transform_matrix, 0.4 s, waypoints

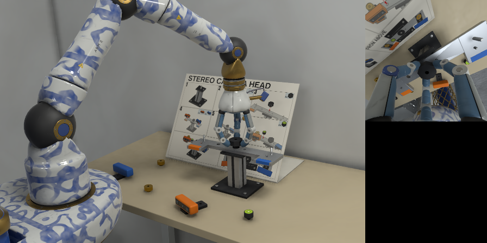R 514 -202 146, 0 1 -100, -91 -42 0, 32, tips 0 -23 146, 22 12 147, -22 13 147. Base. Camera -533 -855 603, 74 60 -30, 61 -79 -7
matrix: 0.419 -0.908 0.003 0.514 -0.908 -0.419 0.005 -0.202 -0.004 -0.005 -1.000 0.146; gripper: 0.032; thumb: 0.000 -0.023 0.146; index: 0.022 0.012 0.147; middle: -0.022 0.013 0.147
base: 0.000 0.000 0.000

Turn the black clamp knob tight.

matrix: -0.446 -0.895 0.012 0.515 -0.895 0.446 -0.001 -0.202 -0.005 -0.011 -1.000 0.148; gripper: 0.018; thumb: 0.000 -0.011 0.141; index: 0.005 0.002 0.139; middle: -0.005 0.004 0.139
